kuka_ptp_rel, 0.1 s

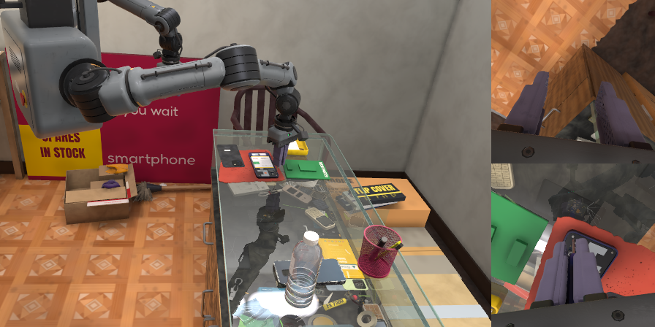R joints 112 33 -130 78 -67 24 32, 583 -314 1025, 0 0 -100, -98 -19 0, 9. L joints 122 42 -127 109 -69 18 63, 474 252 1061, 0 -1 -100, 100 0 0, 50. Torso joints 460. Base. Camera -258 -1244 1723, 52 69 -50, 82 -56 9

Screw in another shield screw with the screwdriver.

R: PTP_REL {A1 -0.02, A2 -0.20, A3 -0.09, A4 -0.23, A5 0.06, A6 0.14, A7 -13.05}
R: GRIP(0.0)
